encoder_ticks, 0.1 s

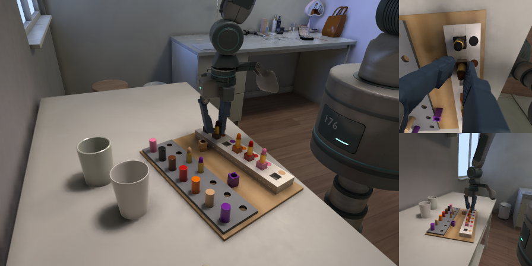R joints 15 42 119 2 19 -103, 479 -115 60, 0 1 -100, -100 6 0, 20. Torso joints 248. Base. Camera 765 482 419, -31 -81 -50, -94 34 3
2215,2524,3401,2067,2268,875,20,248,0,0,2048

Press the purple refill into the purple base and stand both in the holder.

2215,2524,3401,2067,2268,875,27,248,0,0,2048
